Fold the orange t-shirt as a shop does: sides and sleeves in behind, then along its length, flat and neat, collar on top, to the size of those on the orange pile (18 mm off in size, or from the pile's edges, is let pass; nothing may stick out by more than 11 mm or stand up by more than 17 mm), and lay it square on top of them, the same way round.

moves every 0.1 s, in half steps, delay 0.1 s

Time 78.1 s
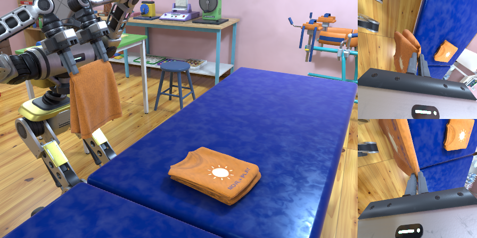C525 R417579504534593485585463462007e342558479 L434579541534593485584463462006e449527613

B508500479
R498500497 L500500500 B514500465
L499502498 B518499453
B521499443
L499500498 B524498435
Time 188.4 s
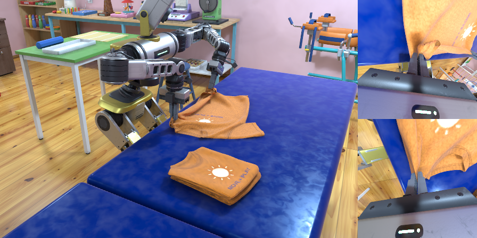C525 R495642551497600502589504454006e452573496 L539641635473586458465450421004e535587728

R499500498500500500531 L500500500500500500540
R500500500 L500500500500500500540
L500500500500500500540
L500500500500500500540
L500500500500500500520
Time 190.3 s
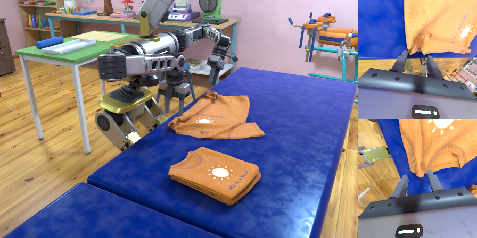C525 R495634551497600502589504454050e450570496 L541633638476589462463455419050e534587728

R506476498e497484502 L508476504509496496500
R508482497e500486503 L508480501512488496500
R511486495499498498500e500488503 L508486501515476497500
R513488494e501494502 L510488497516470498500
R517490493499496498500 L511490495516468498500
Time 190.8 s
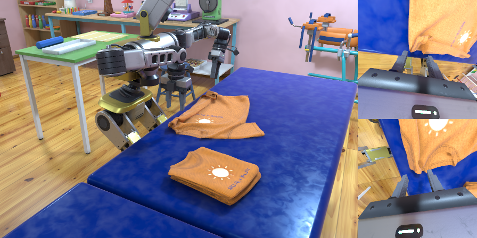C525 R497629550497600501589503455050e450567497 L543628639483594469472465410050e539586725

R523490491 L514490492518466497500
R527492490499498498500 L516492491518466497500
R529492489499498498500 L517492490518466497500e538488468
R531494488499496498500 L517494490518466497500e539486465
R532494487 L520494491518466497500e538484463
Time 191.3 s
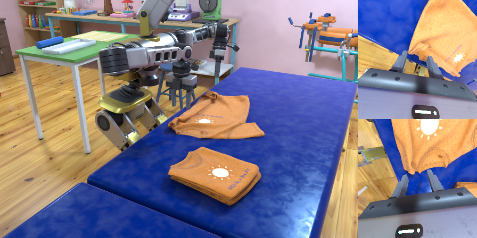C525 R504627547498600500590502457050e453566498 L547625636494598481501481402050e549584717

R532496487500498497500 L520496491516466498500
R531494488500498497500 L517494490516466498500
R531496488499496498500 L516496488519466499500
R531498488 L516498488516466498500
R529500489500498500500 L515500490512466499500
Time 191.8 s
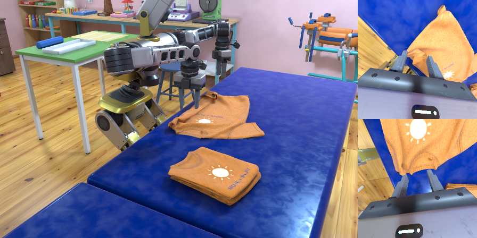C525 R512625544500600500591500459050e457566499 L552624633499600496532496405050e558581706

R527500490500496500500 L515502490507464500500
R526502489 L516502488504464499500
R526504489499496498500 L516504488502464499500
R526504489 L515506487500462500500
R527506490500496500500 L515508487500462500500
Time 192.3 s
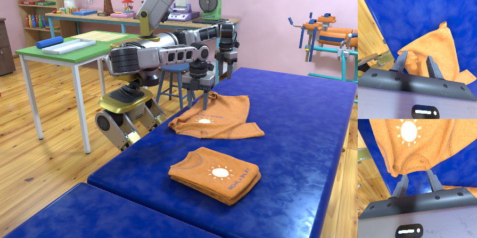C525 R520626541500600500593500462050e461567499 L556625630500600501561500421050e561580701

R527508490e516498506 L515508487500462500500
R526508489500496500500 L514510485500464500500
R526508489 L514512485499464498500
R527510490500496500500 L515512487499464498500
R526510491 L514512488500466500500
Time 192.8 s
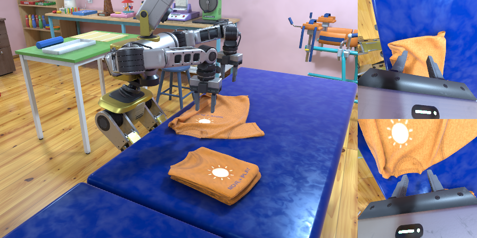C525 R527628538499600500594500465050e466568501 L560627627500600500585500447050e563581698

R523510491499498498500 L514512488500470500500
R519512492499498498500 L512512489500472500500
R517510493500498500500 L510510490500476500500e504498492
R515508494 L510510493500480500500e502494496
R511506495502498499500 L508508494499484498500
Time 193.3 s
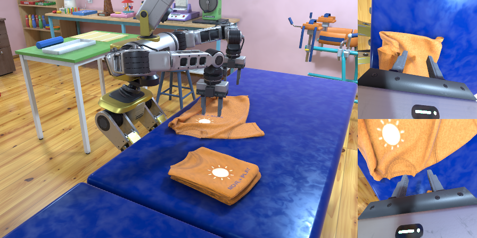C525 R532631536500600500594500467050e470569502 L563631624500600501596500470050e564581695

R509506496 L507506495500488500500
L502504496500492500500
R504502499
L500500500
hold
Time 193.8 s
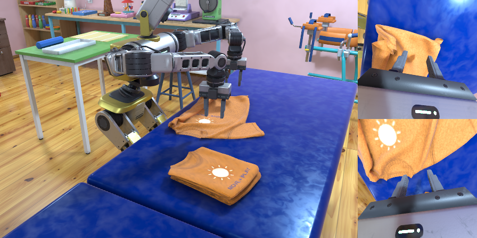C525 R534632535500600500595500468050e470570502 L564632623500600500598500478050e565581695

hold
R500502500 L507504503500502500500
R500506500 L516508506500504500500
R500512500498502501500 L526512509500508500500
R502516499 L534516510500510500500
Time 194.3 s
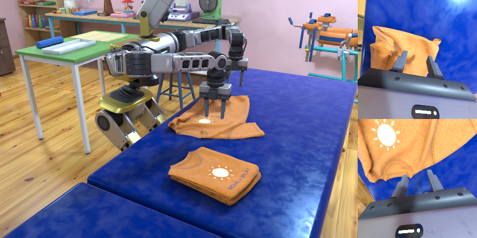C525 R534633535500600500595500467050e471570502 L567633624500600500597500475050e564582696

R503520500500504500500 L539520514500512500500
R503524500 L539524514500514500500
R503526500500504500500 L537524511500516500500
R502524499 L533524508500514500500
R502524499500504500500 L530526508500514500500
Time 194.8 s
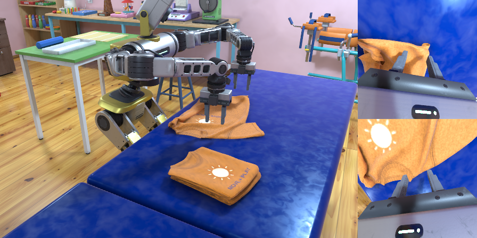C525 R535639535500600500593500464050e472573502 L577639627500600500593501463050e564585697

R502526499 L525526507499512498500
R504528499500502500500 L520526503499510498500
R502526499500502500500 L517526503500508500500
R502526499500502500500 L513526501500506500500
R502524499 L507524500500504500500
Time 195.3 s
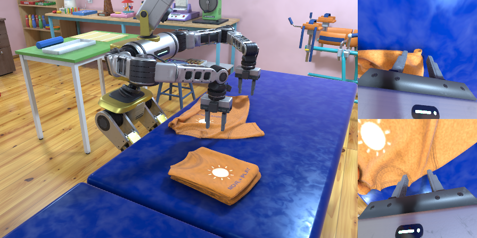C525 R535646534500600500593500462050e473576502 L582646628500600500589500455050e564587697

R500522500500502500500 L503522500
R500522500e503504500 L500520500500502500500
R500518500e504500502 L500516500
R500514500 L500512500
R500510500 L500510500
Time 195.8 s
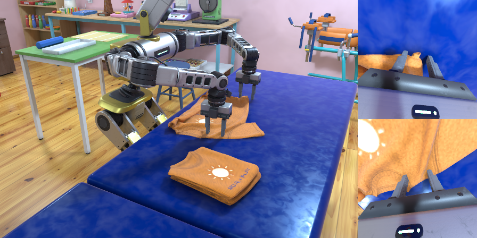C525 R535651535500600500592500461050e474578502 L583651628500600500589500454050e564589697

R500508500 L500506500
L500504500
hold
hold
hold
R500504500500500500497 L500500500500500500497
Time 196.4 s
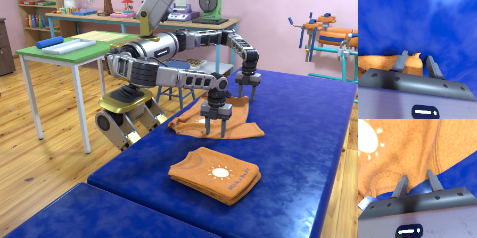C525 R535652535500600500592500461050e474578502 L583652628500600500589500454050e564589697

hold
R500504500500500500497 L500500500500500500497
hold
R500504500500500500497 L500500500500500500497
hold
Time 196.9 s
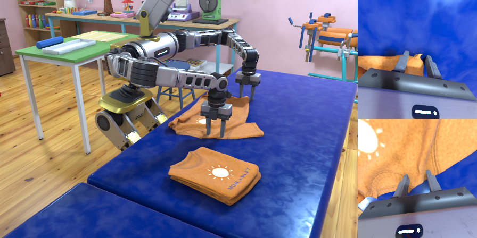C525 R536652535500600500592500461041e474578502 L583652628500600500589500454041e564589697

R499504498500500500497 L502502499500500500497
hold
R500504500500500500497 L500500500500500500497
hold
R500504500500500500497 L500500500500500500497
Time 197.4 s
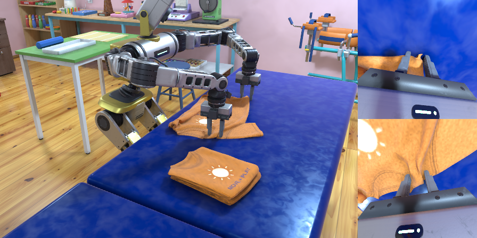C525 R536652535500600500592500461036e474578502 L583652628500600500589500454035e564589697

hold
R497504500500500500497 L500502500500500500497
hold
R500504500501500502497 L500500500500500500497
hold
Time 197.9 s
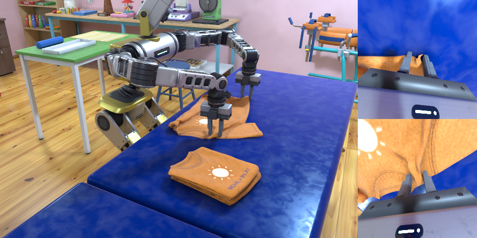C525 R536652535500600500592500462027e474578502 L583652628500600500589500454026e564589697

R500504500500500500497 L503500500500500500497
hold
R499504498500500500497 L500500500500500500497
hold
R498504501500500500497 L500500500500500500497
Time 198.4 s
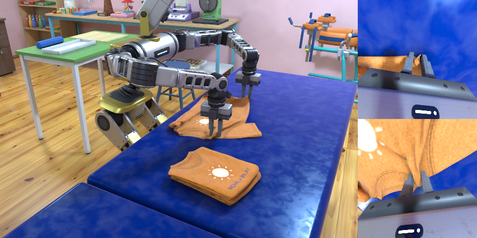C525 R536652535500600500592500462021e474578502 L583652628499600500589500454020e564589697

hold
R500504500500500500497 L500502500500500500497
R499504498
R499504498501500502497 L500500500502500499497
hold
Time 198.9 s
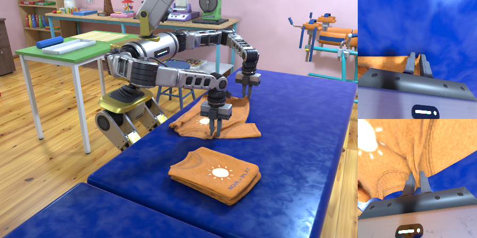C525 R536652535500600500592500462012e474578502 L583652628500600500589500454011e564589697

R500504500500500500497 L502500499500500500497
hold
R500504500500500500497 L500502500500500500497
hold
hold
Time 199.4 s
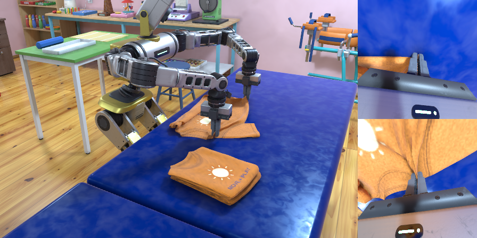C525 R536652535500600500592500462004e474578502 L583652628500600500589500454004e564589697

L500500500
hold
L500500500500500500508
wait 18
R497502500500500500497 L500496500502500499506
R497500500 L501488502503500498500
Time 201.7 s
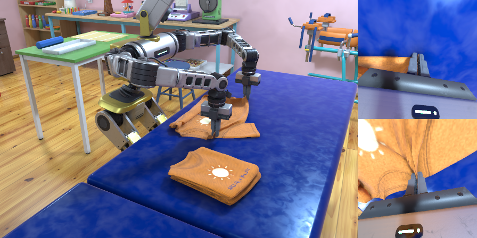C525 R536652535500600500592500462004e474578502 L583652628500600501589500454004e564589697

R500498500 L501480502505500497500
R500494500500500500506 L501474504508500497500
R500490500 L499466506509500496500
R500490500 L499462506513500494500e505476489
R500490500 L497460507514500492500
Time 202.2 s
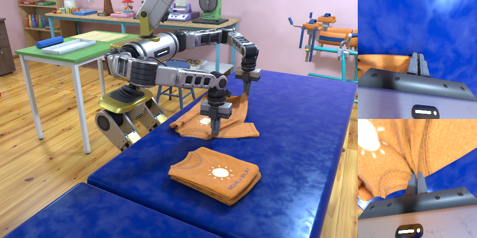C525 R536650535500600500592500462004e474577502 L583644629504600508589500454004e565586695

R500490500 L497460507517500493500
R500492500 L495458506519500492500
R500494500 L492458506519500492500
R500494500 L490458507517500490500
R500492500 L490458507517500490500e505468479
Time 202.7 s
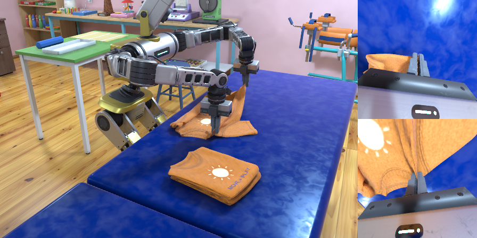C525 R535648535500600500592500462004e473577502 L581633631512596523589500454004e567580690

R500494500 L492456506519500492500e504460475
R500494500 L489456505517500493500e501456474
R500494500 L488456504517500493500e499452474
R500494500 L486456500516500491500e497452475
R500496500 L486460498514500492500e496456473
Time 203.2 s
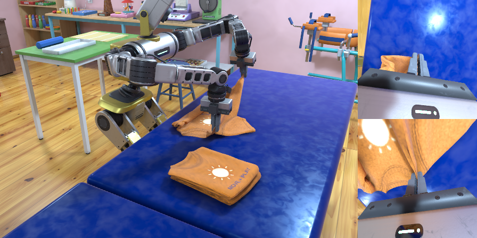C525 R536647535500600500592500462004e473576502 L578621632520590538589500454004e567568683

R500496500 L487466499511500495500e492456479
L490474500509500496500e491462484
L493482500506500498500e494474487
L497492500504498499500e497486492
hold
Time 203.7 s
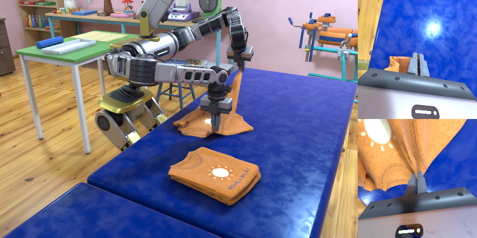C525 R536646535500600500592500462004e473575502 L576615632523587545589500454004e565560679

L500500500500500500500
hold
hold
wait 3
R500498500 L500498500497500502500
R500496500 L498496501492500503500e493494515
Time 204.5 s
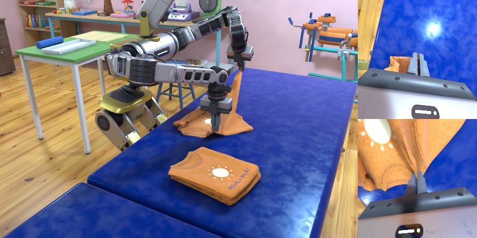C525 R535646535500600500592500462004e473576502 L576615632522587544589500454004e565560680

R500496500 L498496501487500506500e491494526
R500496500 L498494501483500507500
R500494500 L498492501478500511500
R498492501 L497490502475500513500
R498492501 L497490502473500514500
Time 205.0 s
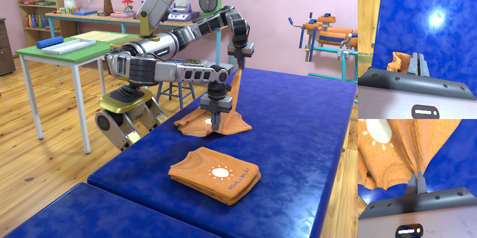C525 R535644535500600500592500462004e473575502 L575613632515595528589500454004e563561689

R500492500 L497490502473500514500
R500492500 L496488501473500514500
R500490500 L496488501473500514500
R498490501 L496490501473500514500
R498492501 L494490502473500514500
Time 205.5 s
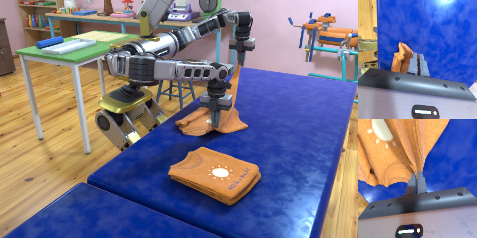C525 R535642535500600500592500462004e472574502 L574610633502600504589500454004e559567700

R500492500 L494488502472500512500
R500492500 L496488501472500512500
R500492500 L496490501473500514500
R498492501 L494490502473500514500
R498492501 L494488502472500515500
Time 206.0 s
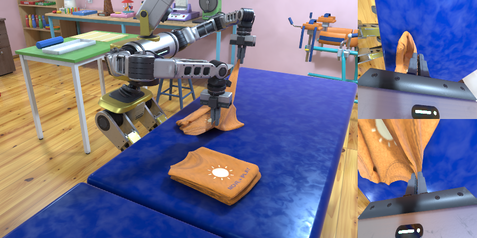C525 R535640535500600500592500462004e472573502 L572607633489597479589500454004e554574710

R500492500 L494486502472500515500
R500492500 L493488500472500515500
R500492500 L493488500473500514500
R498492501 L494488502473500514500
R499492498 L494488502470500514500
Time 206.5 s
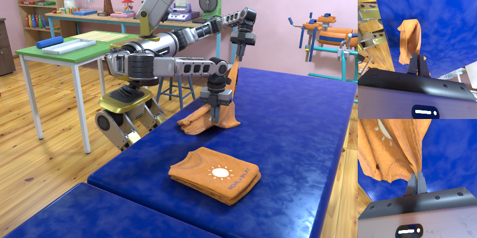C525 R535638535500600500592500462004e472572502 L571604633476586455589500454004e549579717

R497490500 L492486503470500514500
R498490501 L492486503473500514500
R500492500 L494486502473500514500
R500492500 L494488502473500514500
R500494500 L494490502476500512500
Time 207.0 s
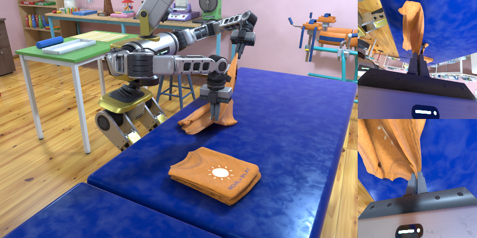C525 R535635536500600500592500462004e471571502 L569601633466568435589500454004e543584722

R500494500 L494490502480500509500
L497492502486500508500
R499498498 L500496503489500505500
L500498503
L498498501498500501500
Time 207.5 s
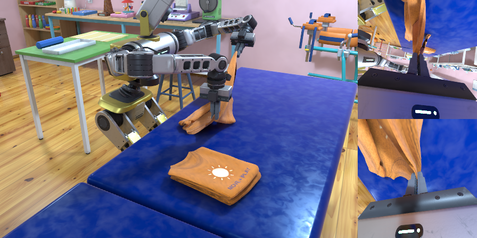C525 R535634536500600500592500462004e471571502 L568599634463557427589500454004e540586724

R500500500
hold
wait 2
R499502498 L504504499503500500500
R499504498 L509510499506500498500
R500506497 L516514498509500496500
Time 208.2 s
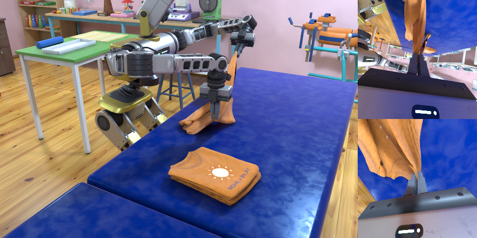C525 R535634536500600500592500462004e471571502 L568600633463559428589500454004e541586723

R500508497 L522518497512500496500
R500510497 L527524493517500496500
R499512496 L530530491518502494500
R501510494 L534534488520502493500
R501510494 L535536487521500492500e531478468
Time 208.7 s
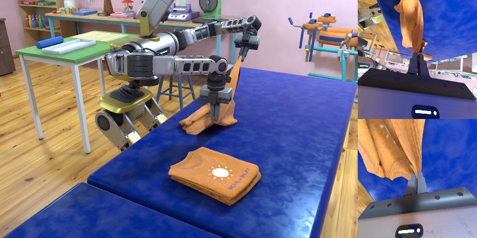C525 R535637535500600500592500462004e471572502 L575606632465569437588503453004e548583718

R501512494 L535536487523500491500e528476470
R500512493 L535534487521500492500
R500510493 L534538483523500494500
R500510493500502500500 L535540480521500495500
R500510493 L535540480520502493500
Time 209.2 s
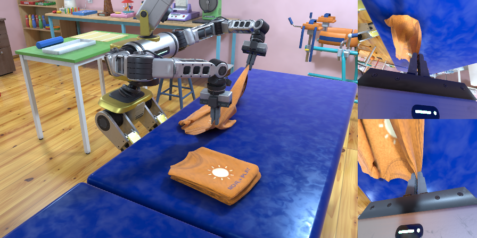C525 R535639533500600500592500462004e471573501 L584616627469583453588507454004e557577708

R501508492500502500500 L535542480518502494500
R500508490500502500500 L534542478519502496500
R500508490500504500500 L535542477519502496500
R500508490 L535542477521502495500e527488442
R500508490 L534542478521502495500
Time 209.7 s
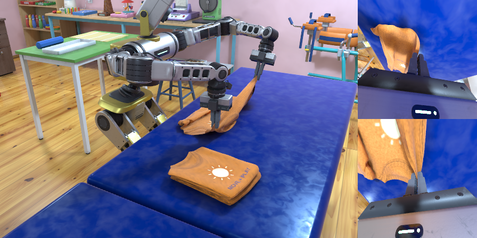C525 R535642531500600500591500459004e470575501 L593627622472591469588511453004e565575693

R499508488500502500500 L529538479518502494500
R499508488 L527538479517500496500
R499508488500504500500 L525538477517500496500
R500508486 L521536475517502496500
R500508486500504500500 L519534474515504494500
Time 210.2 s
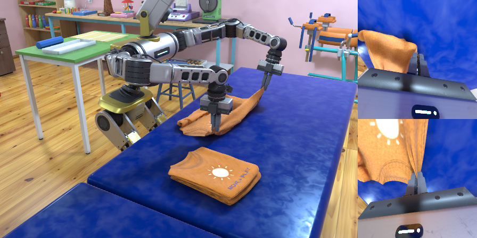C525 R535644528500600500590500457004e469576500 L601638615475596486588516455004e570576678

R498508487 L517534476514502495500
R498506487498504501500 L515532477512502496500
R498506487e497494500 L512528479511502495500
R497504490500502500500 L510522483509502496500
R497504492 L508518487
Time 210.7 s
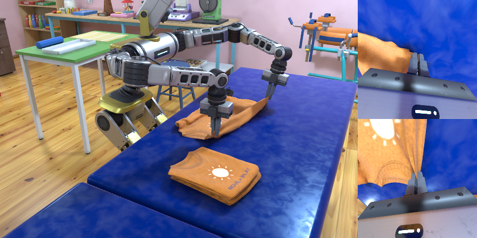C525 R534646524500600500589500455004e468576500 L605646609479598498587517454004e572579665

R498504494500502500500 L505514489503500498500
L503510493503500498500
R499500498
hold
hold
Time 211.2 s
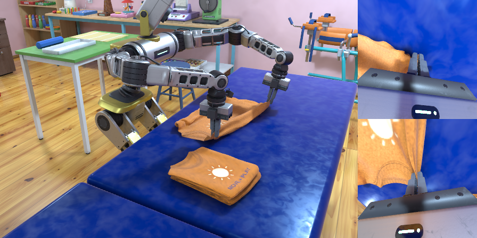C525 R534646523500600500589500454004e468576500 L606649607481598500587518455004e572580662

hold
hold
L500500500500500500540
L500500500500500500540
L500500500500500500526
hold
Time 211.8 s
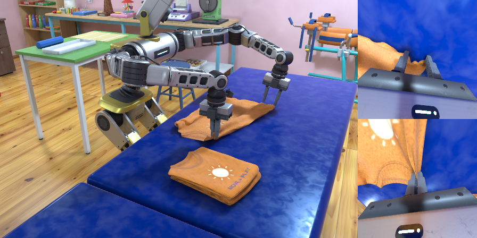C525 R534646523500600500589500454004e468576500 L606649607481598500587517455050e572580662

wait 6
L500498500
L500494500
L500486500500500497500
L501482502e498482501
L500478503500500497500
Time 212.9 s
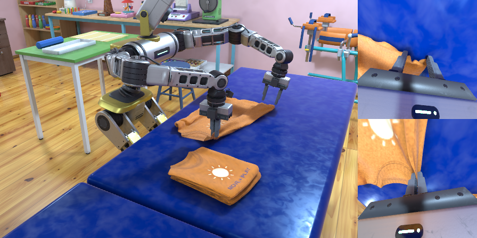C525 R534646523500600500589500454004e468576500 L606646608482598501588516455050e572578662

L497474502500502497500
L495472503499502496500
L495472503499502496500
L487474502500502493500
L477472499501502492500
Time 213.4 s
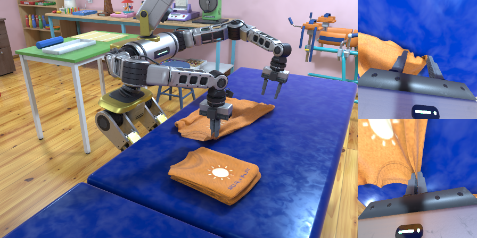C525 R534646523500600500589500454004e468576500 L604639608486599500588512453050e571573666

L466472497502504489500
L459474495502504489500
L457480494501504492500
L459488495500504493500
L460496496500504493500e494482512
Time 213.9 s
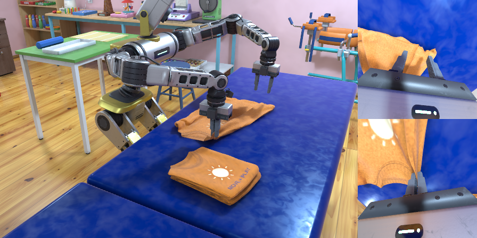C525 R534646523500600500589500454004e468576500 L594633607495600502587505450050e569568672

L460498496499502496500
L463498497498502497500
L466498497498504497500
L472500498
L479500498499502498500
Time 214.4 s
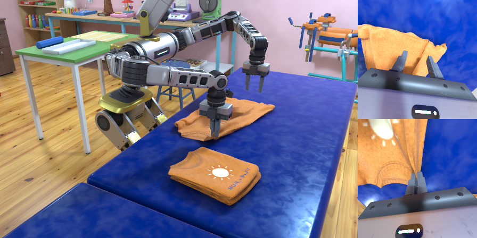C525 R534646523500600500589500454004e468576500 L584633606499600501585501448050e568565675

L487500499
hold
hold
hold
L503504498
L507508493500504500500
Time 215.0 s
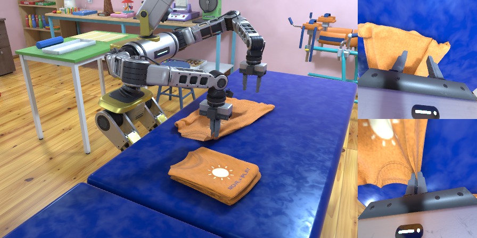C525 R534646523500600500589500454004e468576500 L583633606500600500585500448050e568565675

L509514489500506500500
L512518486500508500500
L514522485500508500500
L514522485500508500500
L512524489500510500500
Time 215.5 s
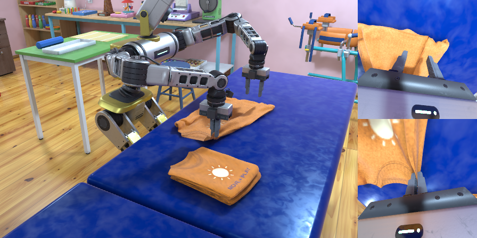C525 R534646523500600500589500454004e468576500 L586638603500600500582500442050e569568671

L510524490500510500500
L509524491500508500500
L507524493499506498500e502504489
L507524495499506498500
L505524497500506500500
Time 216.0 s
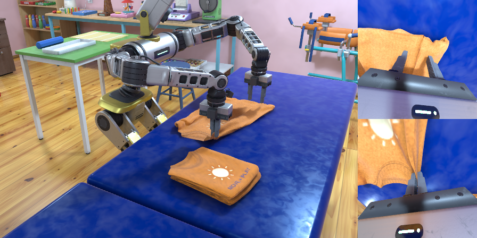C525 R534646523500600500589500454004e468576500 L588644601500600500577500436050e570570668

L502526499
L500526500
L500524500
L500522500
L500516500
